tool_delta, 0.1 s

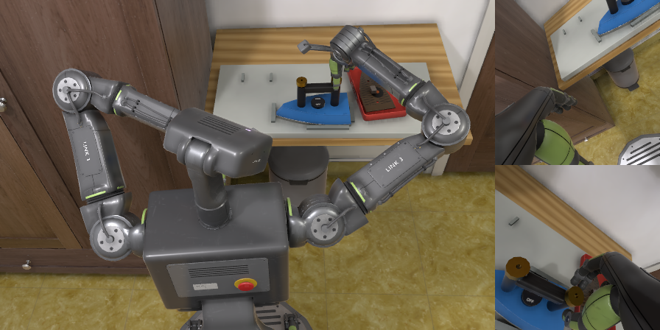R 179 919 1059, 0 100 -1, 13 1 99, 36, tips 15 21 124, 23 72 125, 7 72 125, -10 40 66, -21 39 59. L -127 942 779, 0 99 -12, 4 -12 -99, 96, tips 15 12 123, 21 -106 124, 4 -106 125, -13 -107 122, -28 -104 102. Base. Camera 1074, -5 77 64, 100 7 0

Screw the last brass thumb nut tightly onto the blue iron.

R499501500499501451499t500500500i500501500m500500500r500500499l500500500 L500500500 B500500500
